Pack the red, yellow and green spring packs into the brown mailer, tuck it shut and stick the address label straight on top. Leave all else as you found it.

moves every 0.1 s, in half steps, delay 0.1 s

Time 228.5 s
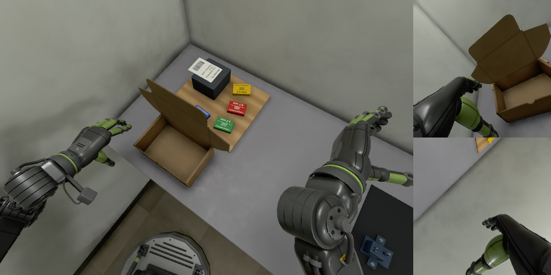C568 R576584279600506504494530595096t515488623i521606624m504606625r487607622l472604602e551602191 L428630303512595530461533414096t515512623i521394624m504394625r487393622l472396602e357644259

R507564467527526585500e503512489
R496552475529526580500e503510492
R487540480528526574500e503506489
R483534480522524567500
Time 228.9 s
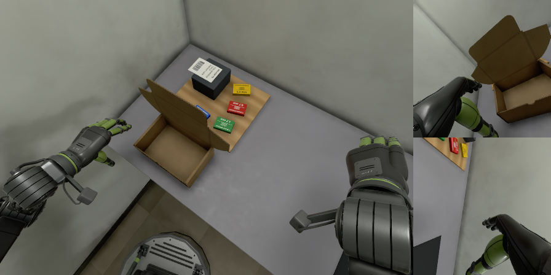C568 R577601270571570492503508600096t515488623i521606624m504606625r487607622l472604602e552604188 L428630303512594530461533414096t515512623i521394624m504394625r487393622l472396602e357644259

R481524481521522561500
R480516483518522556500
R481510485515520549500
R482504487511516542500
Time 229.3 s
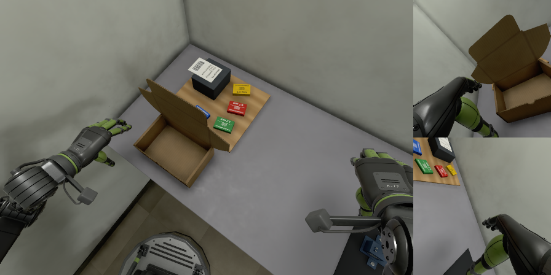C568 R572607266532594495518499598096t515488623i521606624m504606625r487607622l472604602e552606185 L428630303512595530461533414096t515512623i521394624m504394625r487393622l472396602e357644259

R485500488508514537500
R486498491507510530500e502500495
R487498493506508524500e503498492
R490496494504506516500
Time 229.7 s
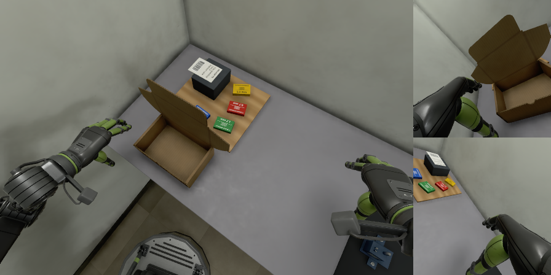C568 R569608264507600499528499596096t515488623i521606624m504606625r487607622l472604602e553607184 L428630303512595530461533414096t515512623i521394624m504394625r487393622l472396602e357644259

R493496495503504510500
R495498498500502504500
hold
R497496499500500500500
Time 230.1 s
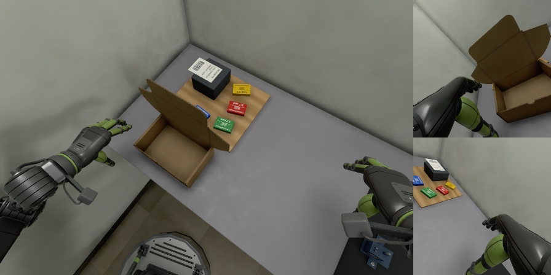C568 R567608264500600500530500595096t515488623i521606624m504606625r487607622l472604602e553607183 L428630303512594530461533414096t515512623i521394624m504394625r487393622l472396602e357644259

hold
hold
B502497505
B509491517
B517483534
